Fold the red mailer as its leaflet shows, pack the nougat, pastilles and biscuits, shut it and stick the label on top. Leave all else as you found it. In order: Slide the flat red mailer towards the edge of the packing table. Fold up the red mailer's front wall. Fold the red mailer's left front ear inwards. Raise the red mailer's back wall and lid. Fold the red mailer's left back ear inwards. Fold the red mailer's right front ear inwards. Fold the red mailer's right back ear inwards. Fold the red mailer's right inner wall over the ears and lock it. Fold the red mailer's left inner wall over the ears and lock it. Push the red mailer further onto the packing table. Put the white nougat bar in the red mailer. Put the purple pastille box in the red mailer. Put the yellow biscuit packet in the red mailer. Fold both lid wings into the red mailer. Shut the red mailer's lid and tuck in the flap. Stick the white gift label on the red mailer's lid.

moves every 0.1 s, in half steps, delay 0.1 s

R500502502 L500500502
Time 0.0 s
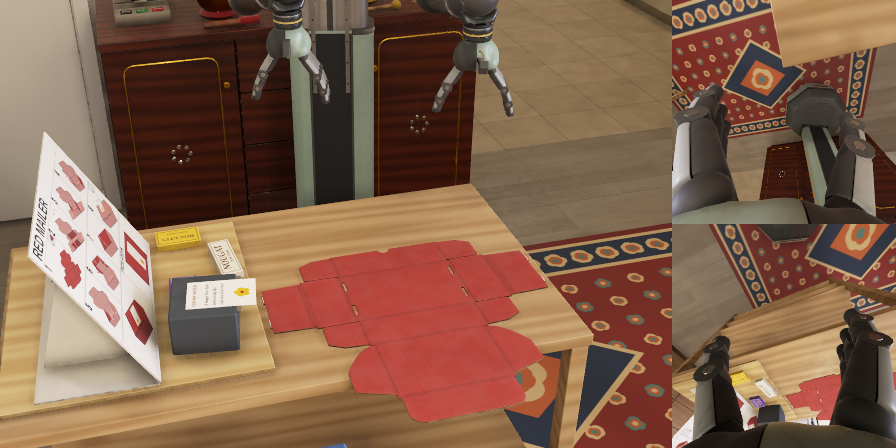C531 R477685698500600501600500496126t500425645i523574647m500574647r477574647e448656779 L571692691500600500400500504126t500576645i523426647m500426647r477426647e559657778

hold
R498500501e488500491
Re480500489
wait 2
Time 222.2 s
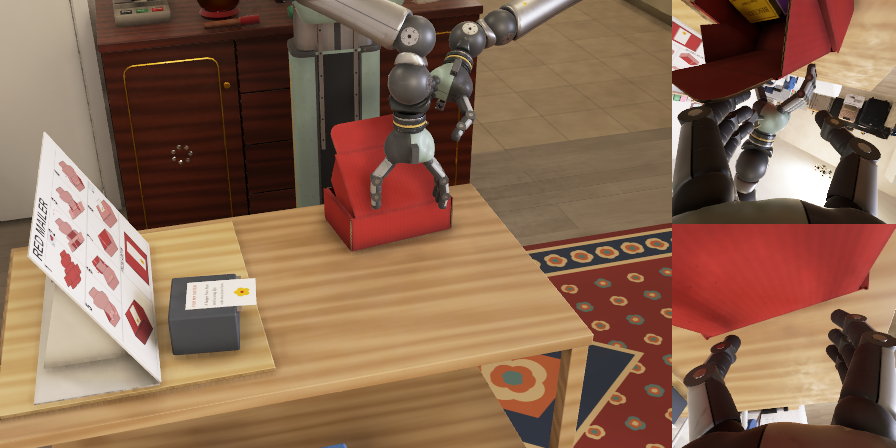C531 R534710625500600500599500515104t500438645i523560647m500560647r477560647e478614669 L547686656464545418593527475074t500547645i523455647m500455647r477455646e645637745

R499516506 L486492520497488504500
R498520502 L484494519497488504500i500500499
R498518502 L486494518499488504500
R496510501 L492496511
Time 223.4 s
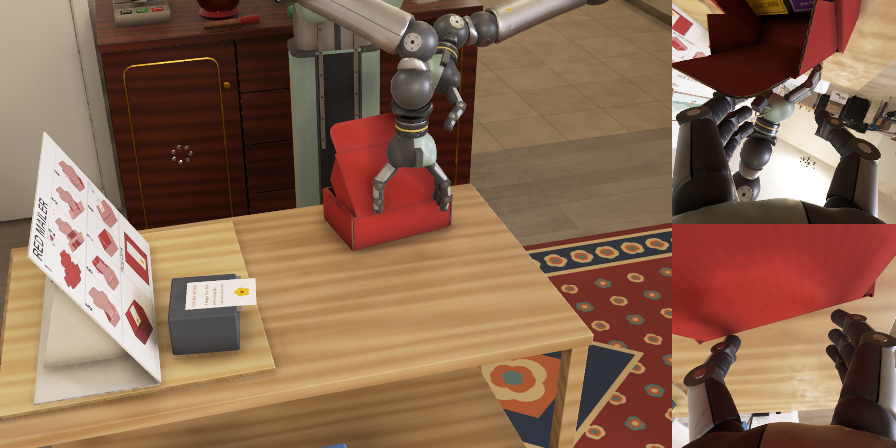C531 R535713627499600500598501520104t500438645i523560647m500560647r477560647e479616669 L544684661472544414594531485074t500547645i523454646m500455647r477455646e642642742

R497494514498492500500
R498500512500494500500
Rt500501500
R498508502
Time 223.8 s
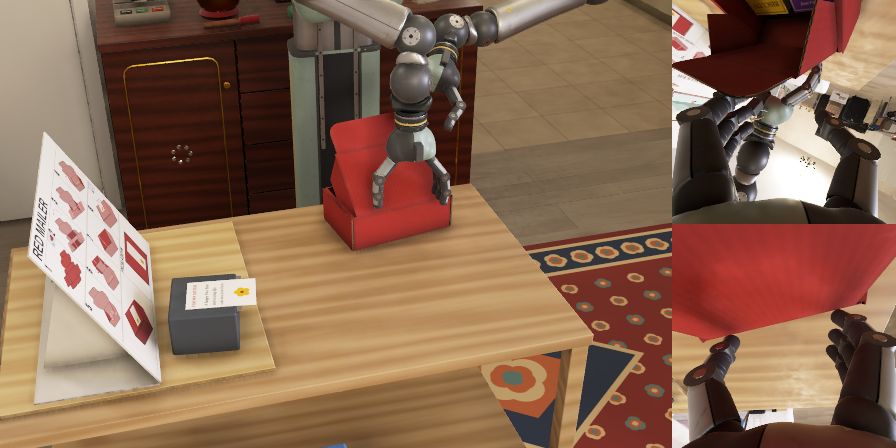C531 R534711629500600499597500523105t500437645i523560647m500560647r477560647e476614669 L544684661472544414594531485074t500547645i523455646m500455647r477455646e642642742

R498512502
R498514502
R498514502
hold
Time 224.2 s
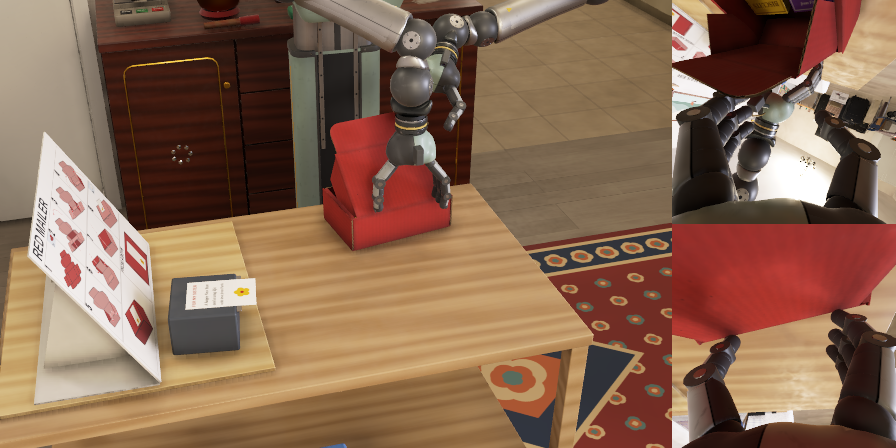C531 R534713628500600499597501523105t500438645i523560647m500560647r477560647e477615669 L544684661472544414594531485074t500547645i523455646m500455647r477455646e642642742

hold
hold
R495510505 L492510511
L488520518
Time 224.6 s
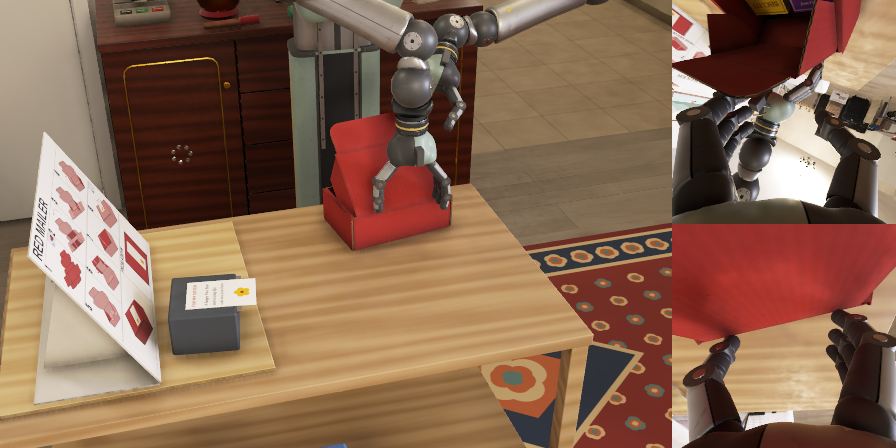C531 R535713628499600499597501524105t500437645i523560647m500560647r477560647e478615669 L544684661472543414594531485074t500547645i523455647m500455647r477455646e642642742

L488524520498498502500
R497508504 L488524520
L488522520
L488522520
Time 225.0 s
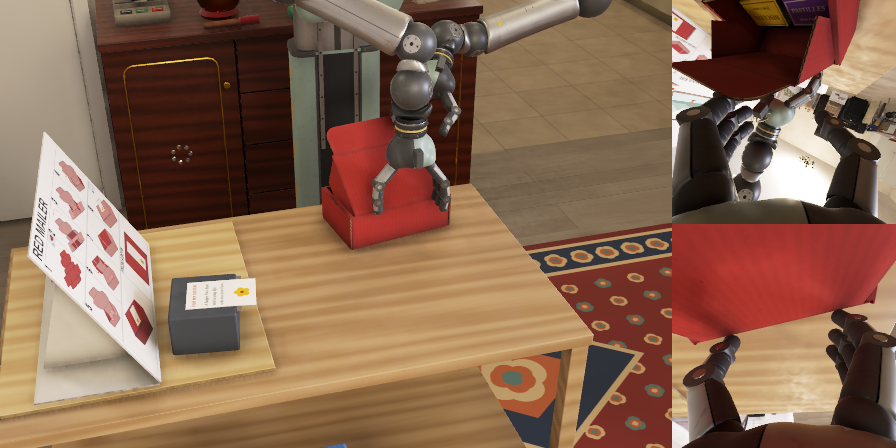C531 R534715629499600499597501524105t500438645i523560647m500560647r477560647e477616669 L542688665472543414594532486074t500547645i523454647m500455647r477455646e640650743

L488528520498500500500
L491534517496500499500
L493538515
L493538513496498497500e484528499
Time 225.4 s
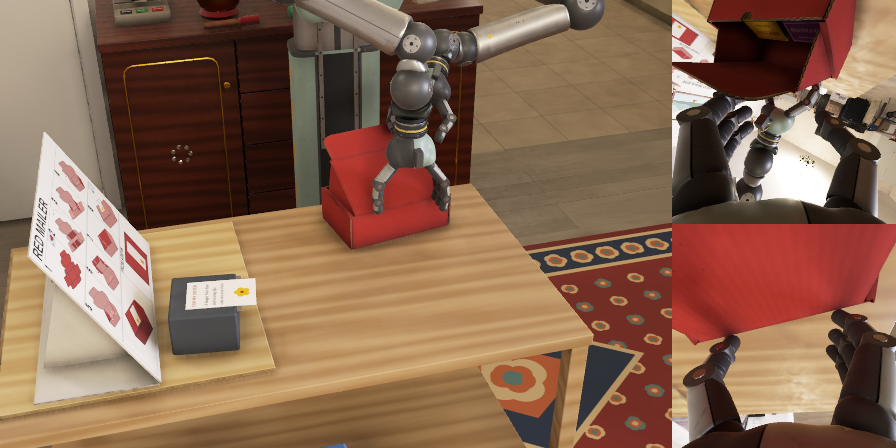C531 R534715629499600499597501524105t500438645i523560647m500560647r477560647e477616669 L540694668472542413594531485074t500547645i523454646m500455647r477455646e637657744

Rt500501500 L493538513496498497500i500500501
L492538511496500497500i500501501
L494538511
L493536513496500497500i500502500
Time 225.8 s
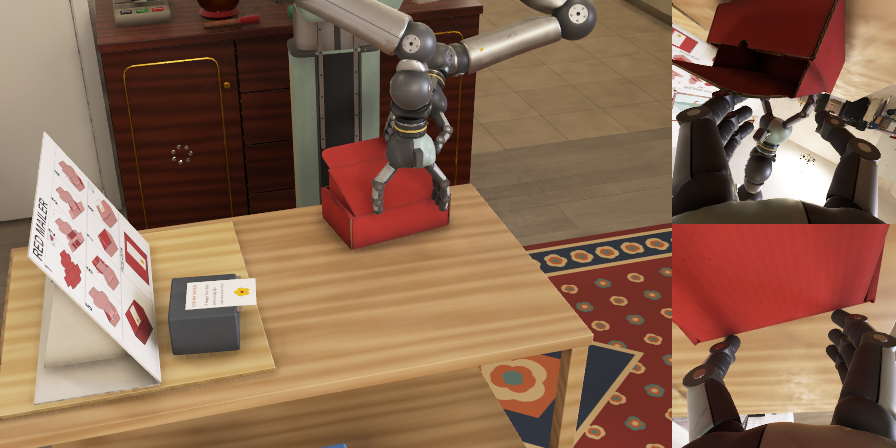C531 R534715629499600500597501524105t500438645i523560647m500560647r477560647e477616669 L539702671473540412594530485074t500547645i523453647m500455647r477455646e633663745

L492536513
L492538513496500497500
L493538513i500502500
L493536513496500499500
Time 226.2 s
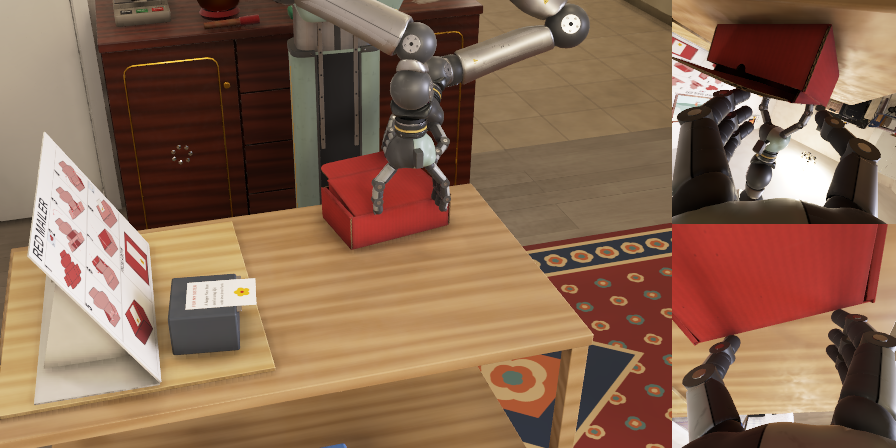C531 R534715629499600500597501523105t500438645i523560647m500560647r477560647e477616669 L538710673473538412594529484074t500547645i523454647m500455647r477455646e631669747

L494536511494500497500e486518499
L494536509493500495500e484520497
L497540507491500494500e482522501
L497544506487500492500i500502500
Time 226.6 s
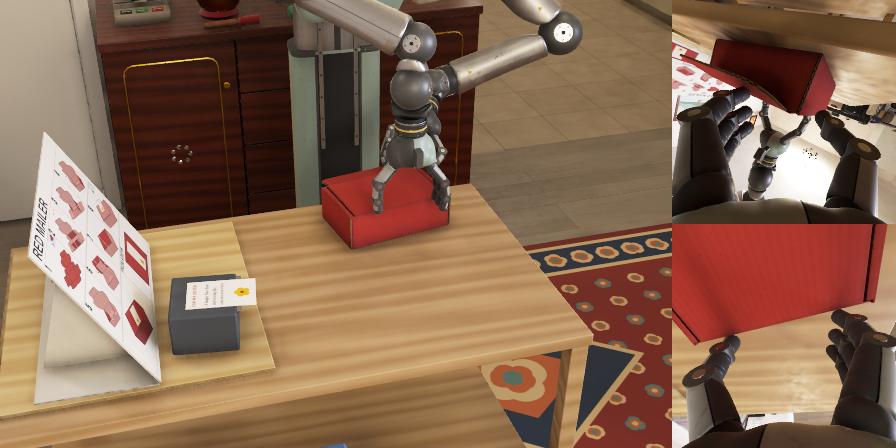C531 R534715629499600499597501524105t500438645i523560647m500560647r477560647e477616669 L537716675474534410595527483074t500547645i523453647m500455647r477455646e628673748

L498542500482500488500
L501538496478500486500i500505500e472532517
L503532494472500485500e471538533
L505522493470498484500i500507500e471538537
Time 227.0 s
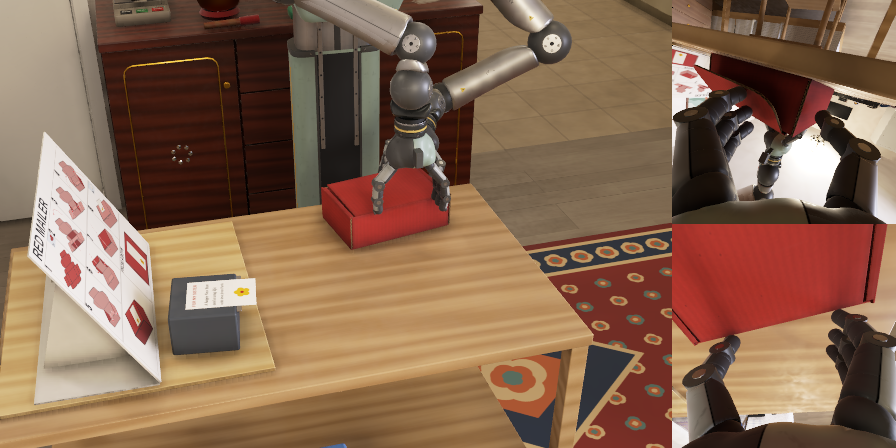C531 R534715629499600499597501524105t500438645i523560647m500560647r477560647e477616669 L537723675475522406596518479074t500547645i523450646m500455647r477455646e623679750

L503512493480498488500i500509500e479524523
L503504493491498492500i500511500
Li500509500
Li500508500
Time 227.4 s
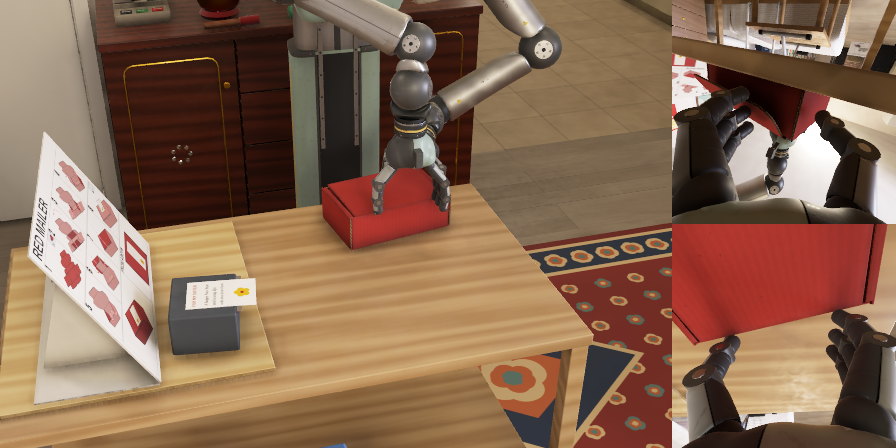C531 R534715628499600499597501523105t500438645i523560647m500560647r477560647e477616669 L538726674476513404597510477075t500547645i523454646m500453646r477455646e619685756

L501498496498498500500
R497504506 L503488494493498497500m500502500e499504508
R497504507t500502501 L503474494487498493500e501504518
R496504509 L506468491485498493500e502500511
Rt500501501 L507468485485498493500i500505501m500504501
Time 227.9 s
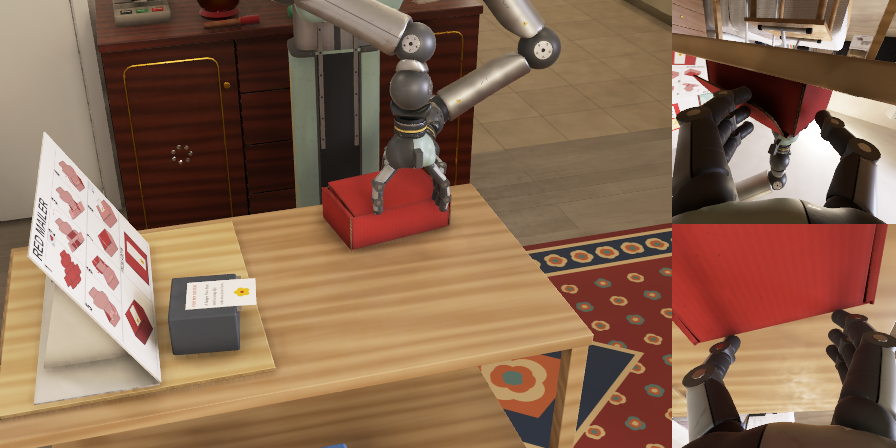C531 R534715628499600499597501523104t500438645i523561647m500560647r477560647e477616669 L538723674476509403597506477076t500547645i523456646m500452646r477455646e619685758

Ri500500499 L508468481489498496500i500504501
L508468481493498497500i500503501m500505501
Rt500501500 L506468481493498497500i500502500m500505501
L506468481m500506501
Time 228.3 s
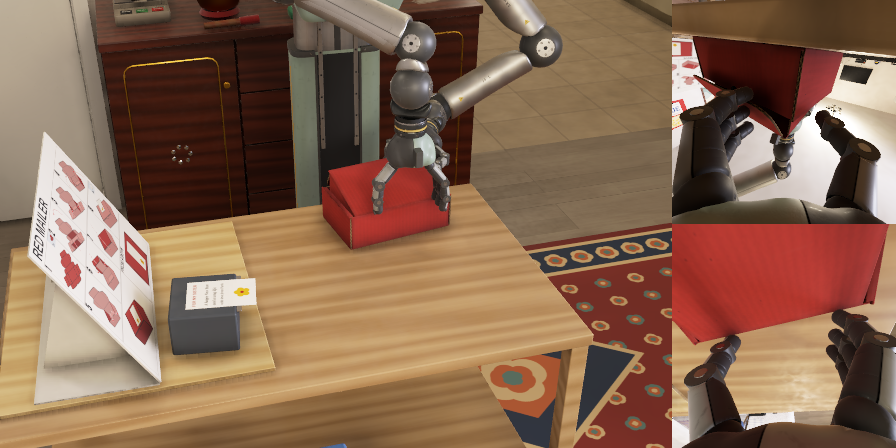C531 R534715629499600499597501523104t500438645i523561646m500560647r477560647e477616669 L539717672476502403597501476077t500547645i523457647m500452647r477455646e620684758

L508470479i500501499
L508472479498498500500m500506500
L508474477494498497500i500499500m500506500
Ri500499501 L511476476493498497500i500499500m500507500
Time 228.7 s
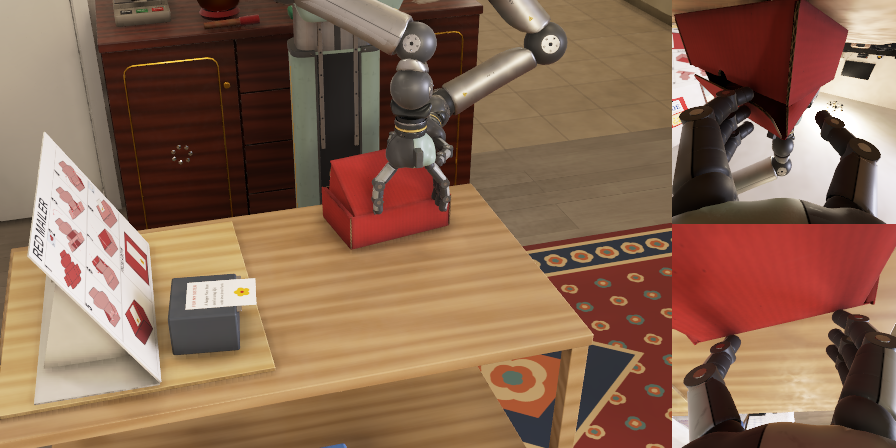C531 R534715629499600499597501523104t500438645i523561646m500560647r477560647e477616669 L540711669476500403597500476076t500547645i523457647m500453647r477455646e622682757

L507486483i500498500
Li500498500
L501498496m500508500
Li500497500
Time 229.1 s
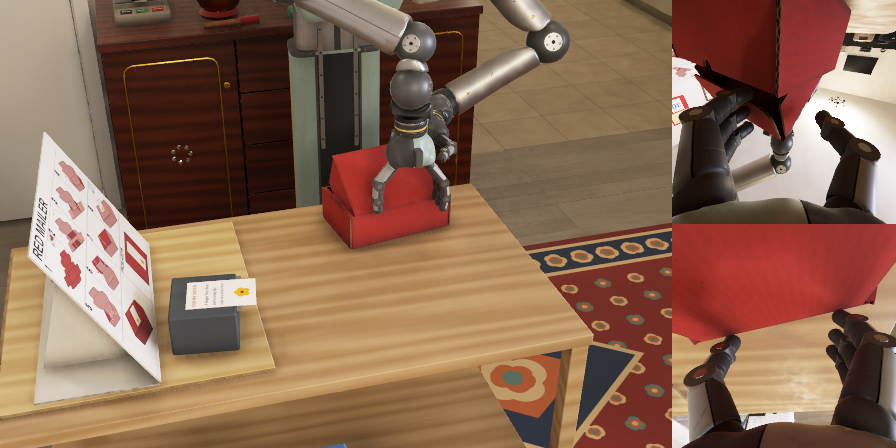C531 R534715629499600499597501523104t500438645i523561647m500560647r477560647e477616669 L541708666476498403597498476076t500547645i523457647m500453647r477455646e623681756

L501498496500498500500m500509500
L501502496511498504500i500496500
R497506507 L499506496524498511500
L500508498530498514500m500509500e518480489
L500510498532498512500
